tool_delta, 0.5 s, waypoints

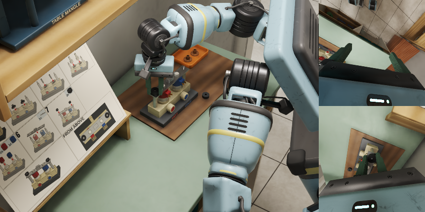R -20 975 1034, 0 100 -1, -100 0 9, 24. L 169 809 669, 0 100 0, -26 0 -97, 110. Base. Camera 1110, 0 71 70, 100 1 0

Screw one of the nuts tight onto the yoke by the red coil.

R499500501500499521490 L500500500 B500500500
